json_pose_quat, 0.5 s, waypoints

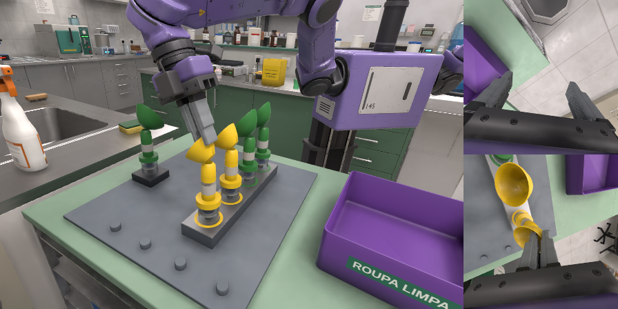R 419 -627 211, 27 31 -91, 62 67 41, 8. L 424 18 282, 0 0 -100, 0 100 0, 94. Base. Camera 810 -666 371, -88 19 -44, 20 98 4
{"right": {"position": [0.419, -0.627, 0.211], "rotation": [0.071, 0.354, 0.912, 0.196], "gripper": 0.008}, "left": {"position": [0.424, 0.018, 0.282], "rotation": [0.000, 0.000, 1.000, 0.000], "gripper": 0.094}, "base": [0.000, 0.000, 0.000]}

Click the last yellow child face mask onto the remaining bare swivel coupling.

{"right": {"position": [0.420, -0.628, 0.201], "rotation": [0.077, 0.355, 0.911, 0.195], "gripper": 0.000}, "left": {"position": [0.423, 0.018, 0.282], "rotation": [0.003, 0.000, 1.000, 0.000]}, "base": [0.000, 0.000, -0.001]}
